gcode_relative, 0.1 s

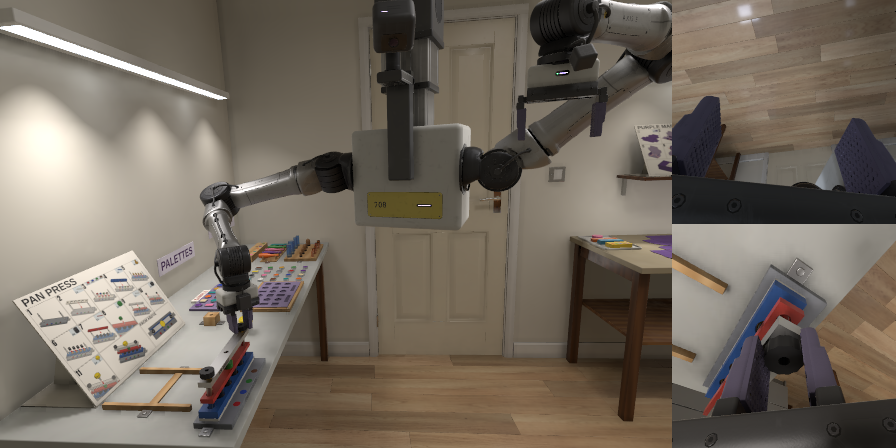R 379 -354 903, 0 0 -100, -90 43 0, 29. L 342 336 1348, 0 0 -100, 0 -100 0, 94. Base. Camera 1069 288 1333, -88 -44 -19, -44 90 -5

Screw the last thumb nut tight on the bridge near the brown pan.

T1 G91 G1 X0.0 Y0.0 Z0.0 A0.0 B0.0 C0.0 S43.7
